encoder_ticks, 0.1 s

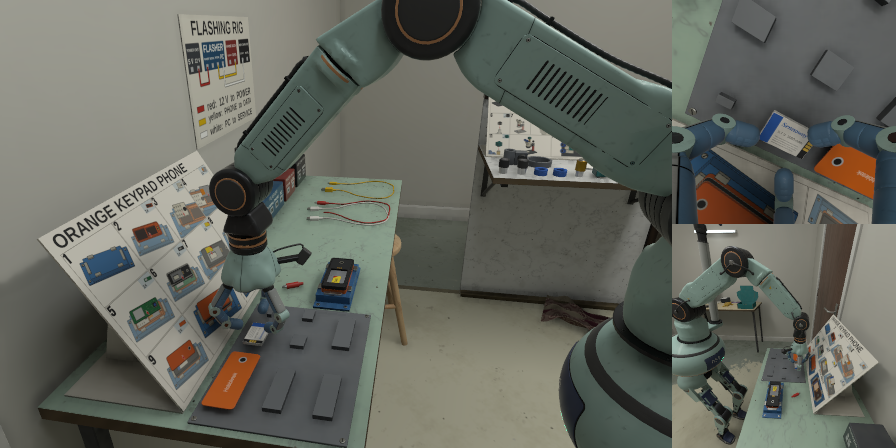R joints -7 45 85 -2 42 -96, 550 67 29, 0 -1 -100, -24 97 -1, 46, tips 0 -31 132, 27 15 132, -26 15 132. Torso joints 273. Base. Camera 171 577 496, 37 -83 -41, -91 -40 -1
1971,2558,3016,2027,2530,959,46,0,-31,132,27,15,132,-26,15,132,273,0,0,2048

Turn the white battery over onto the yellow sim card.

1973,2570,3020,2027,2513,957,46,0,-31,132,27,15,132,-27,15,132,273,0,0,2048
